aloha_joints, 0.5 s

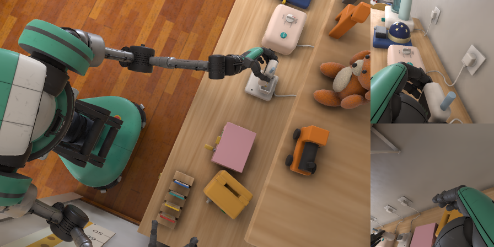R joints 49 13 10 105 67 -83 55, 596 -140 314, 0 98 -18, 99 -2 -12, 96, tips 15 -12 123, 21 106 124, 4 106 125, -13 107 122, -28 104 102. L joints 47 23 2 94 -14 -77 101, 695 447 195, 82 -2 -57, -1 -100 2, 54, tips 15 -12 125, 20 -81 125, 4 -81 125, -13 -81 121, -27 -77 109. Torso joints 159. Camera 559 28 1089, -7 15 -99, 92 39 0
[0.820, 0.398, 0.027, 1.643, -0.251, -1.335, 1.762, 0.56, 0.015, -0.012, 0.125, 0.020, -0.081, 0.125, 0.004, -0.081, 0.125, -0.013, -0.081, 0.121, -0.027, -0.077, 0.109, 0.849, 0.221, 0.170, 1.825, 1.176, -1.445, 0.961, 1.00, 0.015, -0.012, 0.123, 0.021, 0.106, 0.124, 0.004, 0.106, 0.125, -0.013, 0.107, 0.122, -0.028, 0.104, 0.102, 0.159]

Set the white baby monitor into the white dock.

[0.871, 0.374, 0.000, 1.457, -0.301, -1.198, 1.818, 0.41, 0.017, -0.055, 0.112, 0.020, -0.056, 0.120, 0.004, -0.068, 0.122, -0.012, -0.076, 0.121, -0.027, -0.077, 0.109, 0.849, 0.221, 0.171, 1.825, 1.177, -1.446, 0.960, 1.00, 0.015, -0.012, 0.123, 0.021, 0.106, 0.124, 0.004, 0.106, 0.125, -0.013, 0.107, 0.122, -0.028, 0.104, 0.102, 0.159]
